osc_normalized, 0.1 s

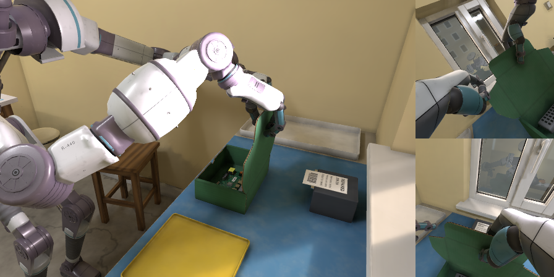R 850 189 227, 1 37 -93, 100 0 1, 1, tips 22 47 153, 29 67 155, 6 68 154. L 802 389 188, 51 -16 -84, -80 28 -54, 0, tips 45 -96 117, 40 -136 150, 7 -50 80. Base. Camera 1018 -507 554, -39 80 -46, 90 44 1

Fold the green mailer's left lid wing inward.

[0.012, 0.002, -0.001, 0.000, 0.000, 0.000, 1.00, 0.000, 0.016, 0.002, -0.006, -0.010, 0.001, 0.000, 0.027, 0.000, 0.041, -0.003, -0.050, 0.000, 0.000, 0.000, 1.00, 0.000, 0.000, 0.000, 0.000, 0.000, 0.000, 0.000, 0.000, 0.000, 0.000, 0.000, 0.000]
